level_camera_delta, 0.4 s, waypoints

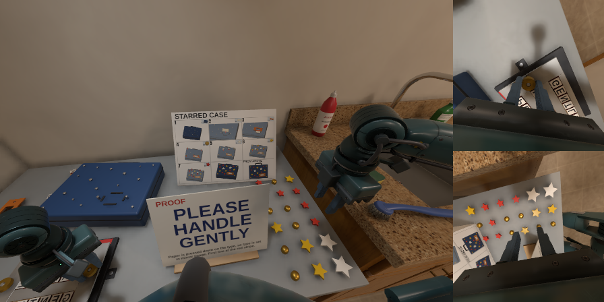R 244 342 230, 0 100 0, 15 0 -99, 35. L -345 481 127, 1 100 0, -60 0 -80, 26. Base. Camera 537, 0 62 78, 100 0 0

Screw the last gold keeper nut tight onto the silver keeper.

R500500500 L500500500500602500487 B500500500
